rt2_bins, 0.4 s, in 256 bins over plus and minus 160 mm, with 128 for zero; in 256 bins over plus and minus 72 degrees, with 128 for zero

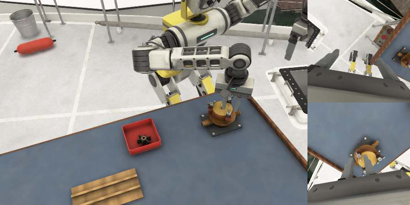R 466 -210 971, 0 0 -100, -80 -60 0, 28. L 459 132 1041, 0 0 -100, 0 -100 0, 110. Base. Camera 857 -721 1642, -61 34 -72, 55 83 -8

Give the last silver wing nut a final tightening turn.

0 128 128 118 128 128 113 190 128 128 128 128 128 128 0 128 128 128
